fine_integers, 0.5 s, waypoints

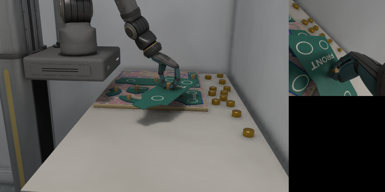R 390 -79 92, 0 0 -100, 99 -11 0, 9, tips 12 28 105, 18 50 105, 3 49 105. Base. Camera 423 -1047 365, -11 94 -31, 99 12 0
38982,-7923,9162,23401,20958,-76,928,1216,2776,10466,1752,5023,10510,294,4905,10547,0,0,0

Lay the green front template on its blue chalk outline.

38420,8340,9255,15315,27454,-53,0,1311,3559,10253,1708,4531,10395,324,4718,10419,-6,3,-1
